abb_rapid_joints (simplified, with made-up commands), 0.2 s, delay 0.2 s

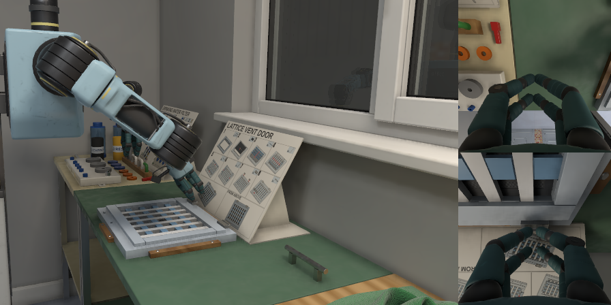R joints 53 5 -86 89 21 -86 -6, 468 69 54, 53 0 -85, 0 100 0, 3, tips 18 -10 130, 19 10 129, -19 11 130, -19 -12 130. L joints 91 93 -105 125 -98 79 -58, 351 376 136, 0 0 -100, 0 -100 0, 0, tips 19 7 130, 19 -7 131, -19 -9 130, -19 4 130. Torso joints 688. Base. Camera -47 -1134 421, 46 87 -18, 89 -46 3
T_ROB_R: MoveAbsJ [53.0,4.7,-86.2,88.7,21.4,-85.9,-5.7], v10, fine, tool0;
T_ROB_R: g_MoveTo 3.4;
T_ROB_R: Set_thumb [18.2,-10.0,129.5];
T_ROB_R: Set_index [18.6,9.7,129.1];
T_ROB_R: Set_middle [-18.6,11.2,130.2];
T_ROB_R: Set_ring [-18.6,-11.6,130.1];
T_ROB_L: MoveAbsJ [91.5,92.9,-104.9,124.7,-97.7,79.0,-57.7], v10, fine, tool0;
T_ROB_L: g_MoveTo 0.0;
T_ROB_L: Set_thumb [18.5,6.8,130.3];
T_ROB_L: Set_index [18.6,-6.7,130.5];
T_ROB_L: Set_middle [-18.6,-8.7,130.3];
T_ROB_L: Set_ring [-18.6,4.5,130.2];
Set_torso [687.5];
Set_base [0.0,0.0,0.0];

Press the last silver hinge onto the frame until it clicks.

T_ROB_R: MoveAbsJ [52.0,4.3,-87.0,86.6,20.5,-84.0,-5.5], v50, fine, tool0;
T_ROB_R: g_MoveTo 24.1;
T_ROB_R: Set_thumb [19.4,-20.2,133.2];
T_ROB_R: Set_index [18.6,21.1,133.2];
T_ROB_R: Set_middle [-18.6,14.7,131.5];
T_ROB_R: Set_ring [-18.6,-14.6,131.4];
T_ROB_L: MoveAbsJ [91.5,92.4,-104.9,124.0,-97.5,79.0,-57.9], v20, fine, tool0;
T_ROB_L: Set_thumb [18.5,3.9,129.8];
T_ROB_L: Set_index [18.6,-3.0,129.1];
T_ROB_L: Set_middle [-18.6,-5.3,128.8];
T_ROB_L: Set_ring [-18.6,0.6,129.3];
Set_torso [686.4];
Set_base [0.0,0.1,0.0];
